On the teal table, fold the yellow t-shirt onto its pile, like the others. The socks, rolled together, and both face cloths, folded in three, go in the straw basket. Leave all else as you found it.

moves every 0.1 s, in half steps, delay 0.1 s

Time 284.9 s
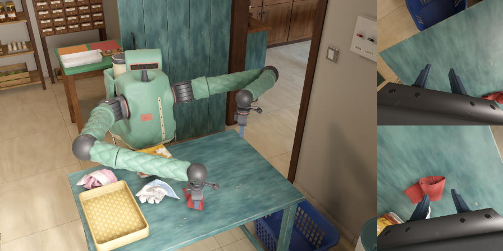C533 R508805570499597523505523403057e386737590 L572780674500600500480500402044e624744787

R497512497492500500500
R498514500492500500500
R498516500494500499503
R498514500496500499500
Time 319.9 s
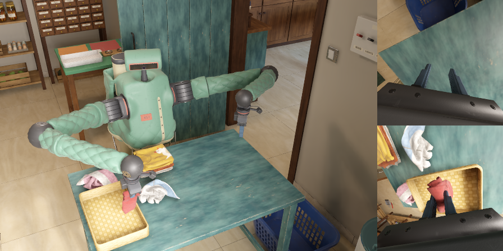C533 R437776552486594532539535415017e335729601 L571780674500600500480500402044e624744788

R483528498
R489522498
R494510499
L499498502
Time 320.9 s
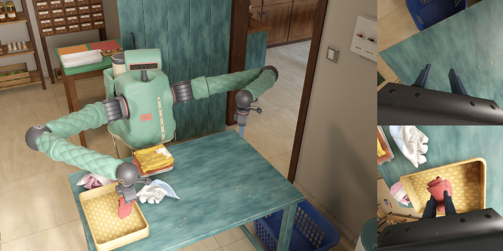C533 R433782551486594532539535415017e333732601 L571780674500600500480500402044e624744787

hold
hold
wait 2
R498502500
R500508500500500502500
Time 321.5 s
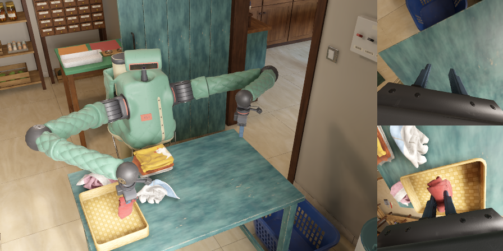C533 R433782552486594532539534415017e333732601 L571780674500600500480500402044e624744787

R501516498502500501500
R501520496504500501500
R502526491e524508488
R503528489502500501500
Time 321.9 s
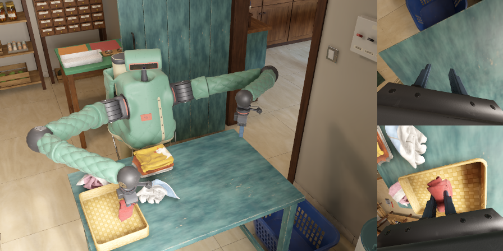C533 R434786551485593534539537416017e334733600 L572780674500600500480500402044e624744787

R505530486
R506530484498500500500
R509528477496500499500
R510528475495500497500
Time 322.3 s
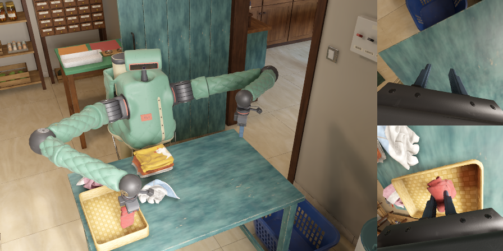C533 R435793547484593534539537416017e337735599 L571780674500600500480500402044e624744787

R512528472493500498500
R512526474493500496500
R509522479491500496500
R506518482488500495500
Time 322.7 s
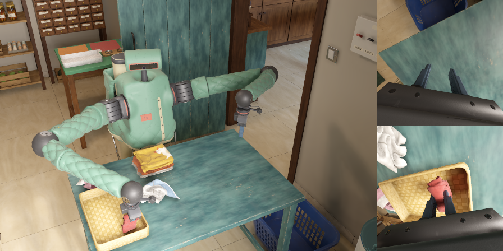C533 R438799541487594530540533414017e340737597 L572780674500600500480500402044e624744788

R506512484482500492500e500500500
R505510486477500489500
R503508489472500488500
R502512489468500485500
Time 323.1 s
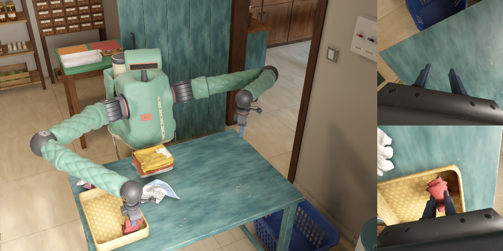C533 R439803538492598517541518411017e338737598 L571780674500600500480500402044e624744788

R502508491465498484500
R501506496465498484500
R502506500470498485500
R500506500471498484500
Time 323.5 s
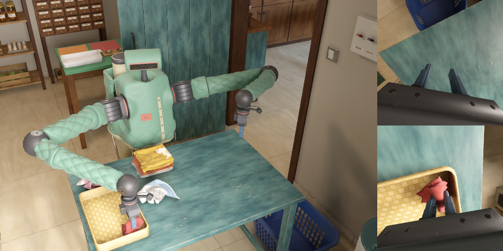C533 R440805536503600493543492410017e329739601 L571780674500600500480500402044e624744788

R498506500469496483500e461512518
R499504502469496483500
R499502502470496485500
R499504502470496485500
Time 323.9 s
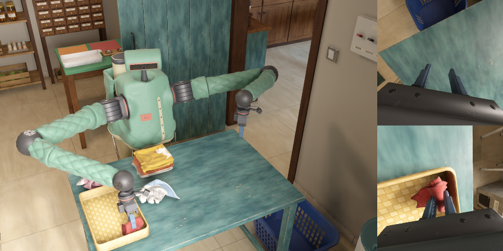C533 R440806536516594469543465416017e317743607 L571780674500600500480500402044e624744787

R499504502470496485500
R499504502470496485500
R499504504472496486500
R497504505474494486500
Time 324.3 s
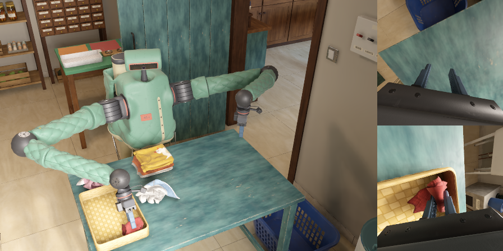C533 R440808536526584453540446426017e310747610 L571780674500600500480500402044e624744787

R497504505473494484500
R497504505473494484500
R498502507474494486500e479522513
R498502509478494487500
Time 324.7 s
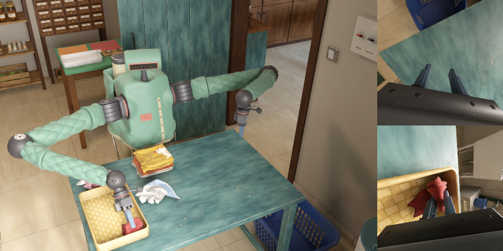C533 R439809537537569438536428441017e301754615 L571780674500600500480500402044e624744787

R498500507483496490500
R499500504490498492500
hold
R499500502498500499500
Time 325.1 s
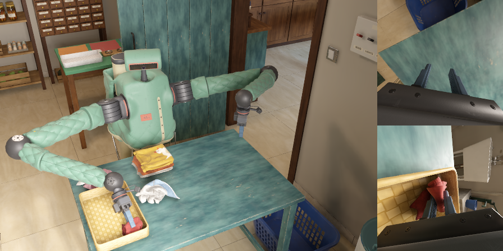C533 R439810538542562434533422448017e299756617 L571780674500600500480500402044e624745787

hold
hold
hold
hold
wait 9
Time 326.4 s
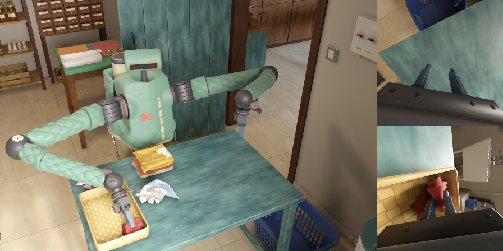C533 R439810538542561433533421448017e298757618 L571780674500600500480500402044e624745787

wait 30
R500496502505500503500
R499496502510500506510
R499496502517500510500
R497498505522500513503
R498498507522500515500
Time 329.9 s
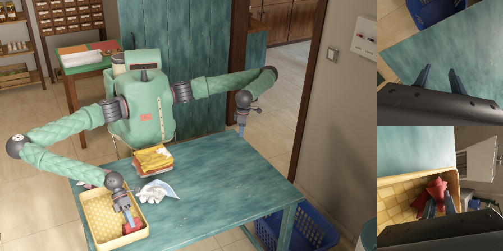C533 R439810538539569439537428441027e301754616 L571780674500600500480500402044e624745787

R498498507522500515500e530470480
R496498507524500515500
R496496507524500515505
R496498509525500517500
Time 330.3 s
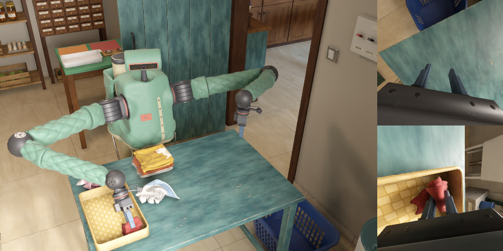C533 R438810539532581450543441432020e304750614 L571780674500600500480500402044e624744787

R496498509525500517510
R496498509524500515500
R494498510524500515505
R495498512522500513500
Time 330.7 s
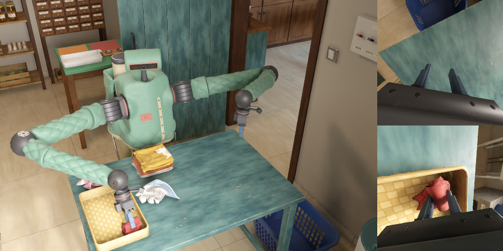C533 R437811540522591465549459423030e310746610 L571780674500600500480500402044e624744787

R495498512519500512506
R493500512517500510500
R493498512515500511508e529486485
R491498513515500511500
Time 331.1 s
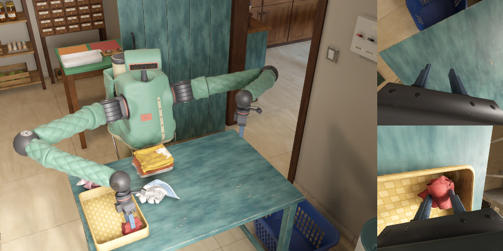C533 R436811542514597479552475418041e314744608 L571780674500600500480500402044e624744787

R491496513515500511508
R491498515517500510500
R493496514517500510504
R493496512513500509500
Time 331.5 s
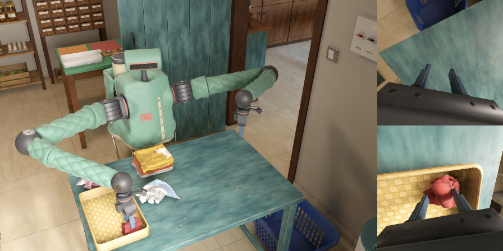C533 R435811545507599490553488416058e318742606 L571780674500600500480500402044e624744787

R494496510510500506500
hold
R497496503502500501500
R499498502
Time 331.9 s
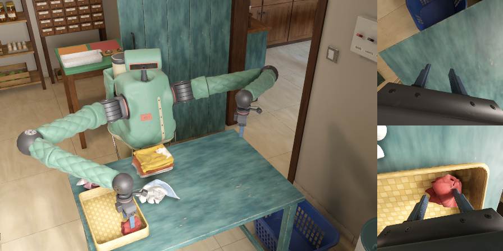C533 R434811546502600497554496416062e320741605 L571780674500600500480500402044e624744787

hold
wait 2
R499494502
R499492502500500502500
R499490502502500501500
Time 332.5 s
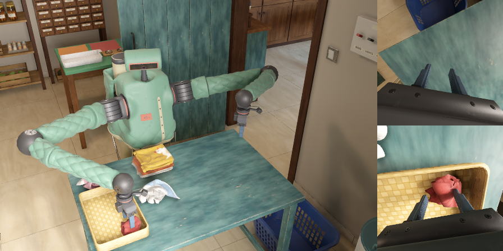C533 R433810546502600498554497416062e320741605 L571780674500600500480500402044e624744787

R499488504504500501500
R497486505
R496486507503500503500
R494488510
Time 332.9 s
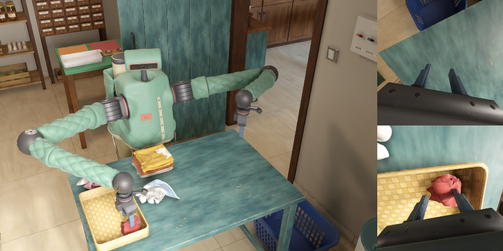C533 R433808547501600500554499416062e320740605 L571780674500600500480500402044e624744787

R493490514
R489492515502500500500
R489492515502500501500
R490494517
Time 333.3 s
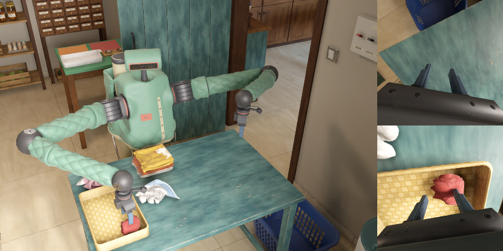C533 R431807550499600501554501416062e319740606 L571780674500600500480500402044e624744787

R490496517e504496499
R490498517502500500500
R490498517502500501500
R489498515
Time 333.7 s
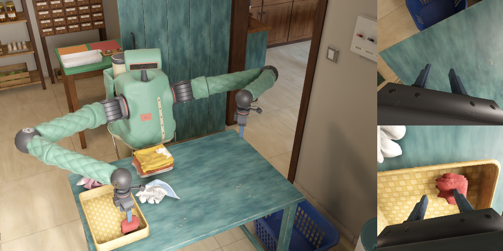C533 R430807552499600502554502416062e317740607 L571780674500600500480500402044e624744787

R493496512
R494492510
R496488509
R498480507
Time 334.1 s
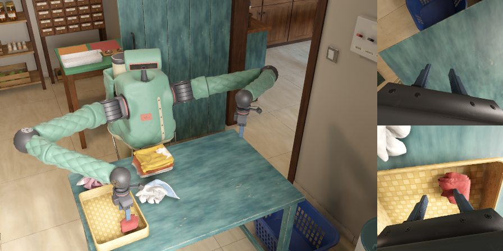C533 R428806554498600503554503416062e315740608 L571780674500600500480500402044e624744787

R497474505
R497470503
R499470504
R499468504
